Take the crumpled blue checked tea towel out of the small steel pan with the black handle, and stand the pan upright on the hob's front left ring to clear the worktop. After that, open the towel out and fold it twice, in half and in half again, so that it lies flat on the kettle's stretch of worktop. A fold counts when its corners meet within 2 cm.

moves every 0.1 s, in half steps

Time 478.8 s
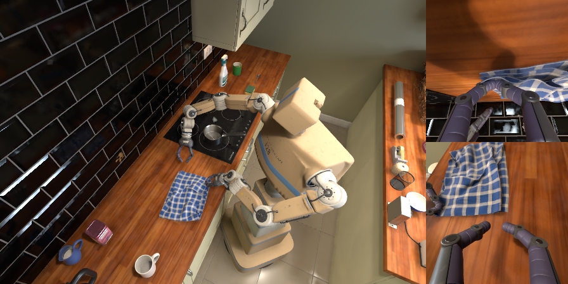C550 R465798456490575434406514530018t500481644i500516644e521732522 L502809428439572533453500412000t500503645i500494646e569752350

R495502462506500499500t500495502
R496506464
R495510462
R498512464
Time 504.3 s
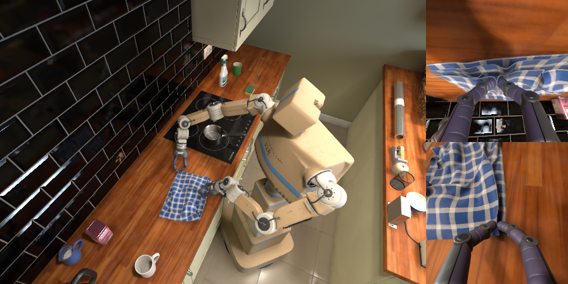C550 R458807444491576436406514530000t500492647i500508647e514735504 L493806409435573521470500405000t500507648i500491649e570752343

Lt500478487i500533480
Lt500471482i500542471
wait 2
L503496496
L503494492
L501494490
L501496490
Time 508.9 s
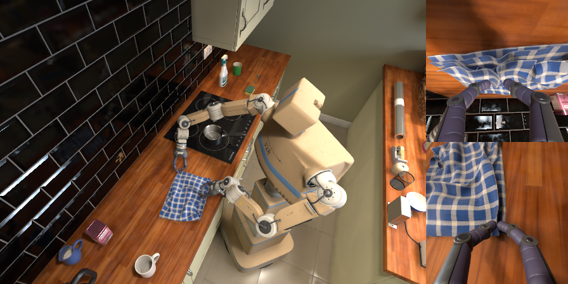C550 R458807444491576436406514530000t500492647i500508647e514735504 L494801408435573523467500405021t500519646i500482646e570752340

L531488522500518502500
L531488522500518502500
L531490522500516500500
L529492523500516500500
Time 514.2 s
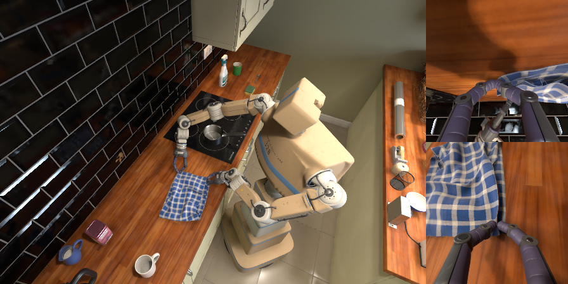C550 R458807444491576436406514530000t500492647i500508647e514735504 L503809432439571534452501412000t500502645i500493646e566749353

L506498497
L515492504
L523486509
L533478510
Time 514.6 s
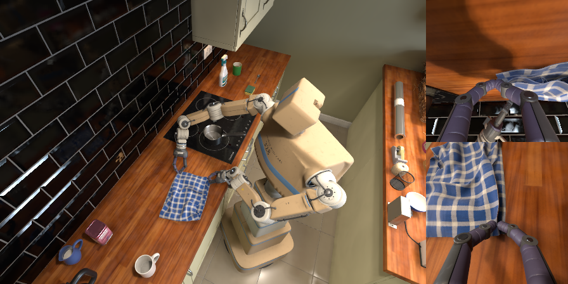C550 R458807443491576436406514530000t500492647i500508647e514735504 L506808433439572533452500412000t500502645i500493646e567750353

L541476505
L545474503
L541478503
L527486503t500478485
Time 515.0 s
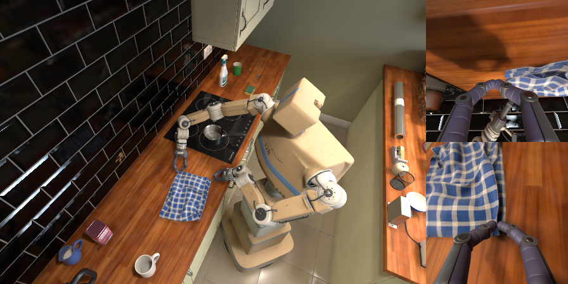C550 R458806444491576436406514530000t500492647i500508647e514735504 L514803434439572534452500412000t500502645i500493646e568751351

L512492501
Lt500483489i500528483
Lt500490494i500519490
Lt500497497i500509495
R506498497t500521488i500472483 Lt500500499i500502498
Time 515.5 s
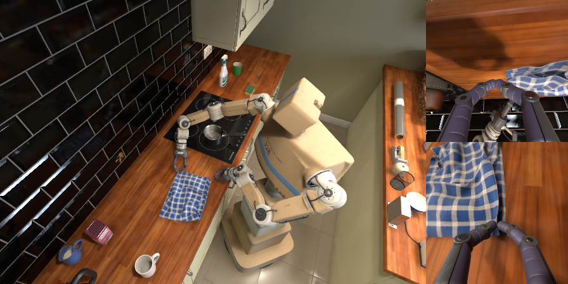C550 R458806443491576436406514530000t500492647i500508647e514735504 L514803434439572533452500412000t500504645i500493646e568752351

R506500497t500503495i500493494 Lt500500499i500502499
Rt500491499i500508499 Li500502499
R504498500t500489499i500511500
Rt500489500i500513501
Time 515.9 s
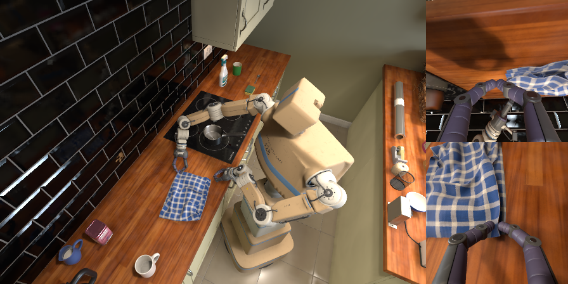C550 R458807443491576436406514530010t500485646i500512646e514736503 L514803434439572533452500412000t500506645i500492646e568752351

Rt500495500i500507501
R506494497t500499500i500502500
Rt500501500
R506490497
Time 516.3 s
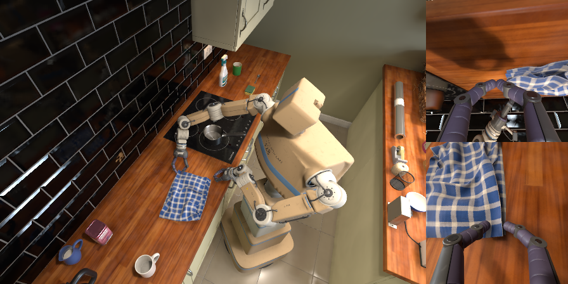C550 R458807443491576436406514530021t500481646i500519647e514736503 L514803434439572533452500412000t500506645i500492646e568752351

R504482498
R503472496
R503464494 Lt500498499i500503499
R503462494
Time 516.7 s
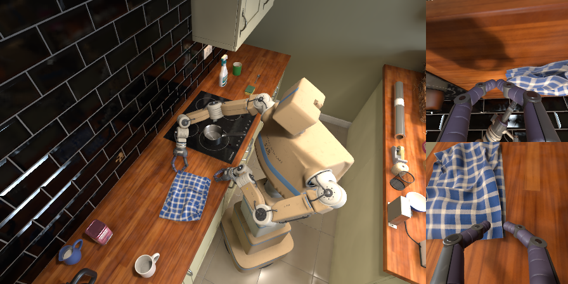C550 R458802443491576436406514530021t500481646i500519647e514734505 L514803434439572533452500412000t500506645i500492646e568752351

R501464496
R504474498
hold
hold
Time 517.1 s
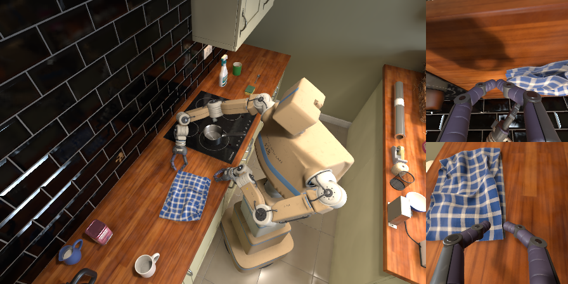C550 R458798442491576436406514530021t500481646i500519647e514733506 L514803434439572533452500412000t500506645i500492646e568752351

hold
L496496497500510500500t500499500i500502499
R504496498 L487496494500520500500t500507500i500495500
L481494490500526500500t500514501i500488501
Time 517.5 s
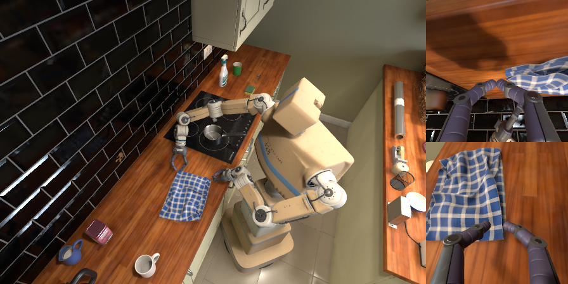C550 R458798442491576436406514530021t500481646i500519647e514733506 L512803433442572539444500417002t500509645i500491646e568751349

L479492491500530500500t500516501i500486501
L478492489500532500500t500511501i500490501
L476494489500532500500t500504500
L483494492500528500500i500499500
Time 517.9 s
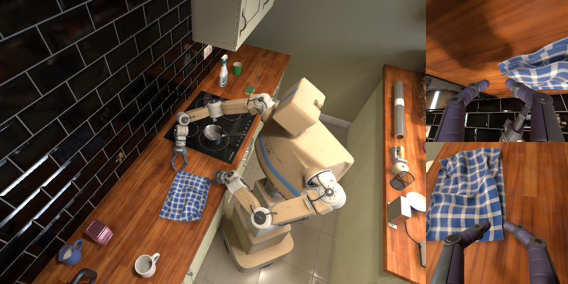C550 R458798442491576436406514530021t500481646i500519647e514733506 L507802432452572550427500431026t500522646i500479647e564746345

L489494493500520500500
L495494495
Lt500499500
Li500501499
hold
L502498500i500501500
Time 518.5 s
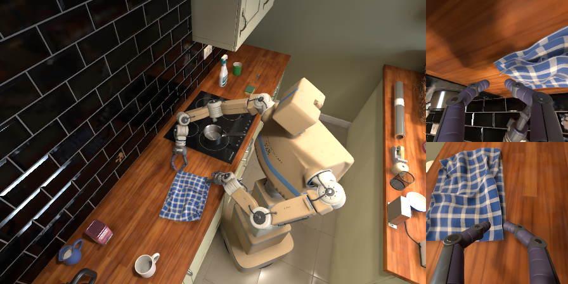C550 R458798442491576436406514530021t500481646i500519647e514733506 L506802431456572553423500436024t500521646i500480646e563744344

L493504507
L486510514
L486514514
L491516507
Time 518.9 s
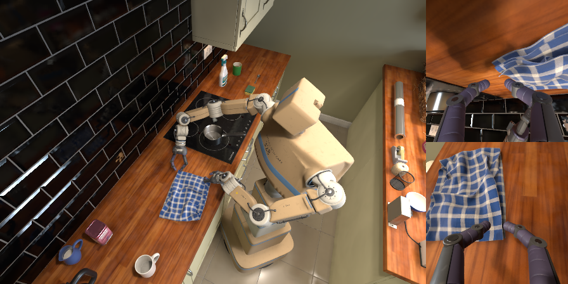C550 R458798442491576436406514530021t500481646i500519647e514733506 L503804434456572553423500436024t500521646i500480647e562744348

L496518502
L500518500
hold
hold
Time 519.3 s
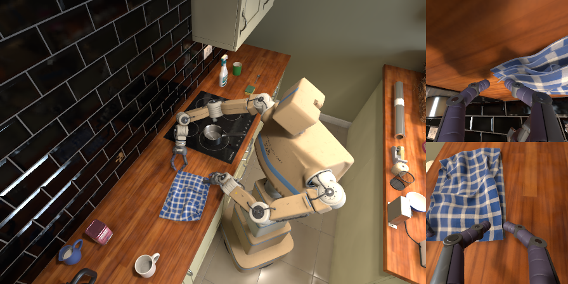C550 R458798442491576436406514530021t500481646i500519647e514733506 L502808434456572553423500436024t500521646i500480647e563745350

hold
L504498498
Lt500496500i500505500
L502498498
L500496496t500496500i500505500
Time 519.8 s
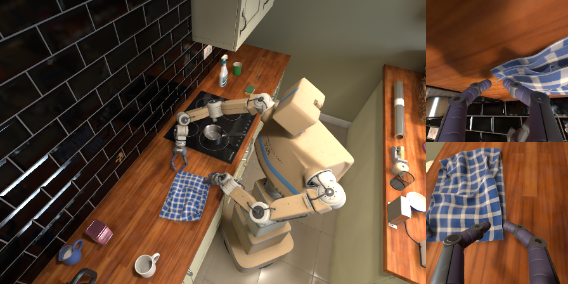C550 R458798442491576436406514530021t500481646i500519647e514733506 L502808434456572553423500436017t500517646i500484647e563745350

L500496496t500496500i500506500
L499496494t500496500i500505500
L499496494t500496500i500506500
L500498496t500496500i500506499
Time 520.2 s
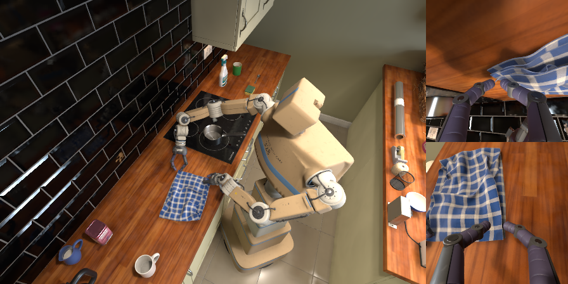C550 R458798442491576436406514530021t500481646i500519647e514733506 L502808433456572553423500436007t500513646i500490647e563745350

L498498496t500496500i500506499
L500496496t500496500i500505500
L499496494t500495500i500505500
Lt500495500i500505500
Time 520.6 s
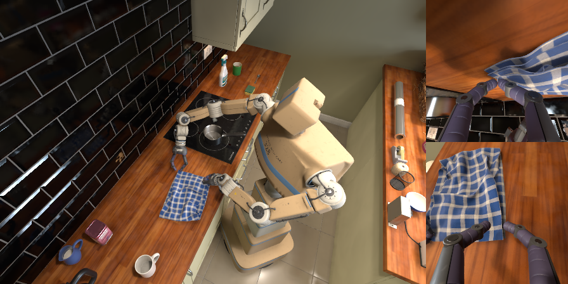C550 R458798442491576436406514530021t500481646i500519647e514733506 L501808433456572553423500436000t500509646i500493648e563744350

L500498496t500495500i500506499
Lt500494499i500507499
Lt500497499i500505498
L504496500t500487494i500519490
Lt500478488i500533480
Lt500472483i500541471
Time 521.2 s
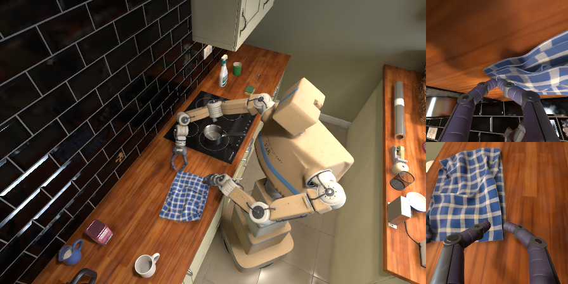C550 R458798442491576436406514530021t500481646i500519647e514733506 L500808433456572553423500436000t500507647i500494648e563744350

hold
Li500537473
hold
hold
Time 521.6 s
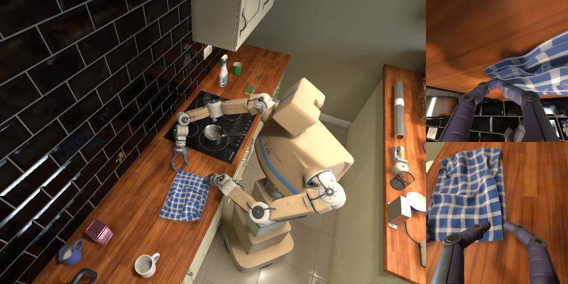C550 R458798442491576436406514530021t500481646i500519647e514733506 L500808433456572553423500436000t500505646i500496647e563744350

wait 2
L506498497
L510498497
L511498495
L511496495
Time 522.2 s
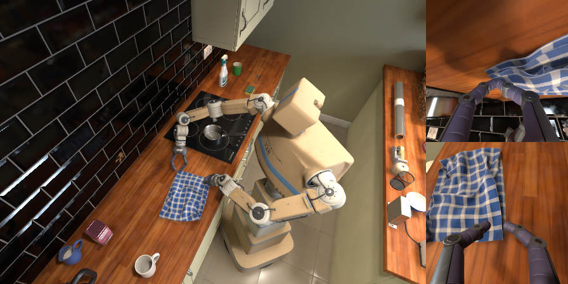C550 R458798442491576436406514530021t500481646i500519647e514733506 L501808432456572553423500436000t500505646i500496647e563745349

L509498495
L509498495
hold
hold
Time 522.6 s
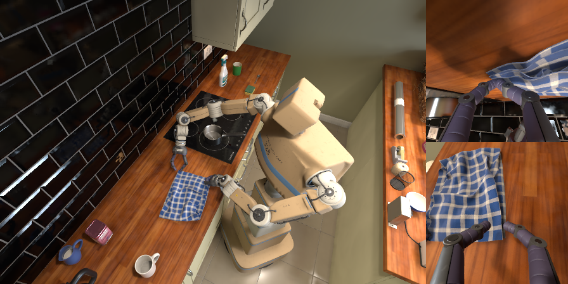C550 R458798442491576436406514530021t500481646i500519647e514733506 L503808431456572553423500436000t500505646i500496647e564745347

L504496500
hold
R508496499t500504500i500495500 L504494500
R520492500 L504486498
R536486502t500504500i500495500 L503478496
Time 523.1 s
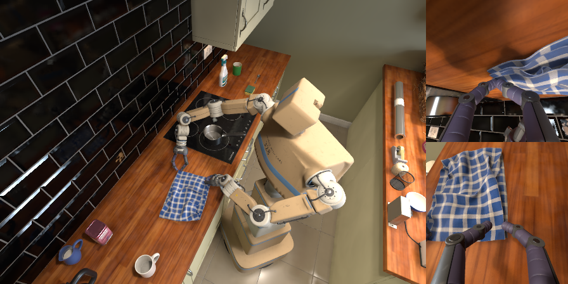C550 R460797442491576436406514530014t500484646i500515647e514734507 L503807431456572553423500436000t500505646i500496647e563745347

R550486500t500504500i500495500e524510543 L504476485
R562488494t500504500i500495500 L505478471
R575492487t500504500i500495500 L505484455
R583494484t500504500i500495500 L503488443
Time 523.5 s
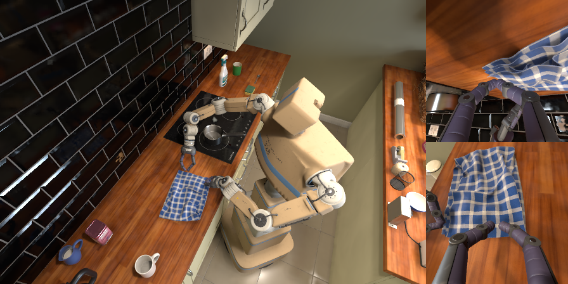C550 R473796441490576436406513530004t500489646i500510647e521737517 L503803425455572553423500436000t500505646i500496647e563744341

R588496481t500504500i500495500 L501494441t500493497i500511494
R584498482t500504500i500495500 L498498448
R577502484t500504501 L495504460t500494497i500510494
R573506487t500502499i500495498 L494508467
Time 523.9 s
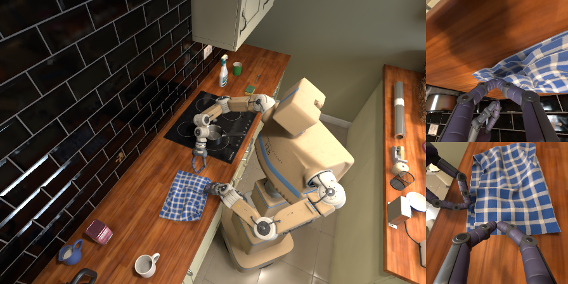C550 R489796437490576436406513530000t500492647i500507647e528740524 L502804415456572553423500436000t500506646i500494647e565743333

R571506487t500511495i500483491 L493510473t500496498i500508496
R569508485t500506497i500489495 L493512475t500498498i500505497
R555510489t500504499i500494498 L494514483
R541510491i500494498 L497514490
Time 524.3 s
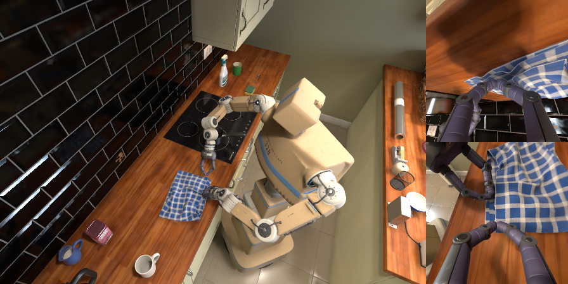C550 R501799435491576436406514530000t500493646i500506647e533743527 L500807411456572553423500436000t500507645i500494647e566743331

R533510492t500503499i500494498 L500514496i500505498
R529508490t500503498 L502512498t500493497i500513495
R521506493 L502508498t500484492i500526486
Rt500503498i500494497 Lt500476486i500537475
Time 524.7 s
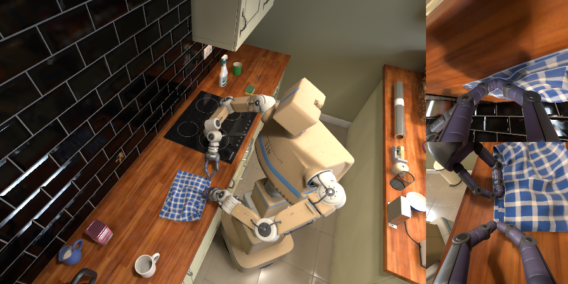C550 R506801433491576436406514530000t500492646i500505647e535745528 L500809411456572553423500436000t500506645i500495647e566744332

Lt500475485i500537474
hold
Ri500495498
Rt500503499
Ri500496498
R500498500
hold
Rt500502498
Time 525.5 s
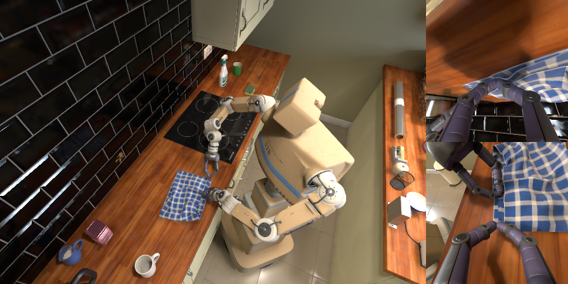C550 R506801434491576436406514530000t500492646i500505647e535745528 L499809411456572553423500436000t500505645i500495646e566744332

R502496498
hold
R501502492
R498510482
R497514474
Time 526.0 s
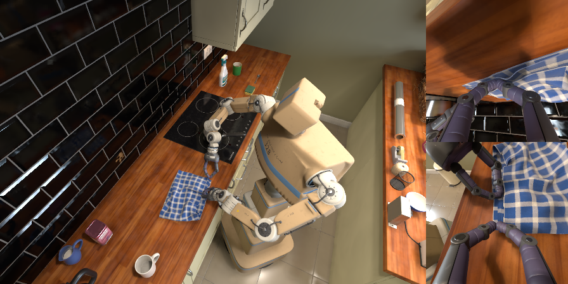C550 R505802432491576436406514530000t500492645i500505646e534746526 L499809411456572553423500436000t500505645i500495646e566744332

R497516472
R497516476
R498516484 L504502500i500538474
R499514490
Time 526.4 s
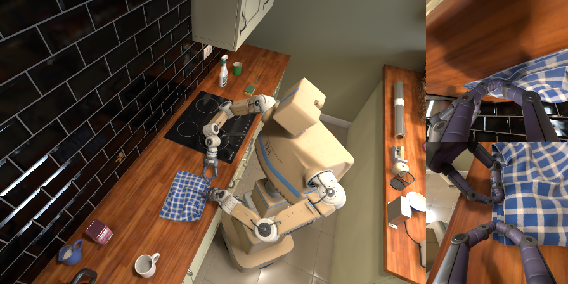C550 R504806427491576436406514530000t500492645i500505646e534749521 L499809411456572553423500436000t500505645i500495646e566744332

R501514494
R502510498
Rt500503499 L502504498
R502500500t500512495i500483491
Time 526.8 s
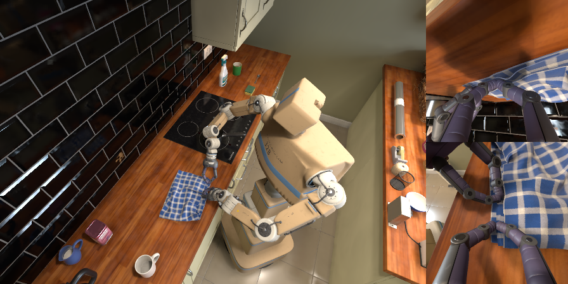C550 R504808427491576436406514530000t500492645i500505646e534751520 L499809411455572554423500436000t500505645i500496647e566744332

Rt500521489i500471481
Rt500525486i500466476
R502498502i500466476
R502498504
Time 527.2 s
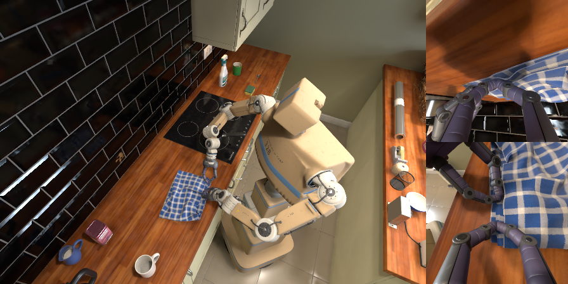C550 R503809427491576436406514530000t500494645i500504646e534751521 L499809411456572554423500436000t500505645i500496647e566744332

R505500507
R505500509i500465476
R505498511
R505498511
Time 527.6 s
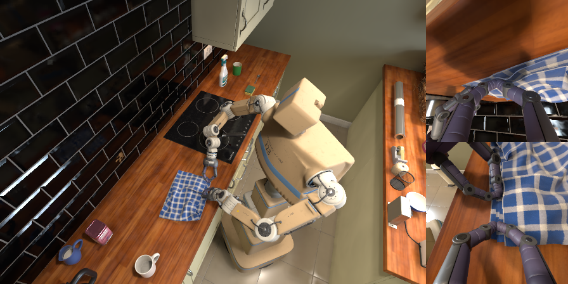C550 R504809429491576436406514530000t500494645i500504646e535750522 L499809411456572554423500436000t500505645i500496647e566744332

R505498509
hold
hold
hold
R504498501
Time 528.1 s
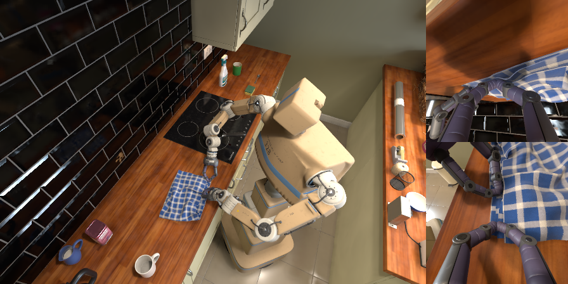C550 R504809430491576436406514530000t500494645i500504646e535750523 L499809411456572554423500436000t500505645i500496647e566744332

R507500505
R507500509
R507498509
R507496507
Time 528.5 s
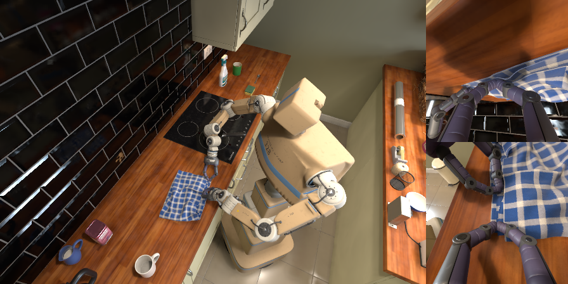C550 R505809432491576436406514530000t500494645i500504646e536749525 L499809411456572554423500436000t500505645i500496647e566744332

R507490505
R507484505
R509478509
R512474515
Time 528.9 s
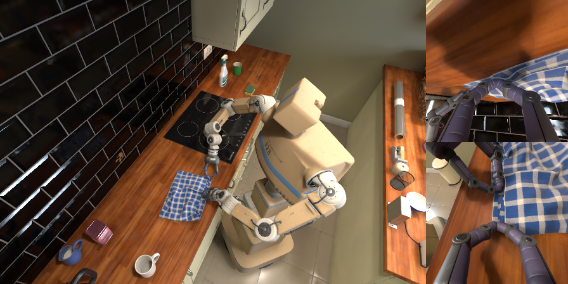C550 R506806433491576436406514530000t500494645i500504646e537747527 L499809411456572554423500436000t500505645i500496647e566744332

R513474521e501474526
R513474527
R512476529t500521488i500469479
R508484519t500514492i500477486
